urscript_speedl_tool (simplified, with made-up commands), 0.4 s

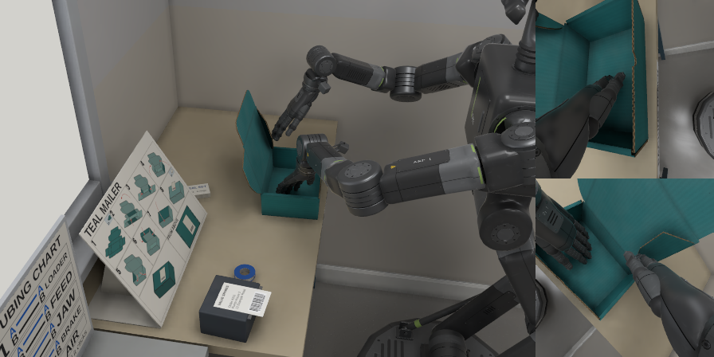R 129 928 1529, 35 93 5, -93 36 -10, 30, tips 55 104 75, 27 143 97, 4 154 100, -18 145 97, -40 121 88. L 121 1053 1329, 14 94 -32, 39 -35 -86, 29, tips 55 -104 74, 26 -143 97, 5 -153 102, -17 -144 97, -40 -123 85. Base. Camera 1901, 0 59 81, 100 -1 0

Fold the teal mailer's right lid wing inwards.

right: speedl(in_tool([-0.045, -0.105, 0.043, -0.10, -0.08, -0.22]), a=5)
right: rq_move(172)
right: set_thumb([0.000, 0.000, 0.000])
right: set_index([0.000, 0.000, 0.000])
right: set_middle([0.001, -0.002, 0.003])
right: set_ring([0.000, 0.000, 0.000])
right: set_little([0.000, 0.000, 0.000])
left: speedl(in_tool([0.000, 0.000, 0.000, 0.00, 0.00, 0.00]), a=5)
left: rq_move(218)
left: set_thumb([0.000, 0.000, 0.000])
left: set_index([0.000, 0.000, 0.000])
left: set_middle([0.000, 0.000, 0.000])
left: set_ring([0.000, 0.000, 0.000])
left: set_little([0.000, 0.000, 0.000])
set_base([0.000, 0.000, 0.000])
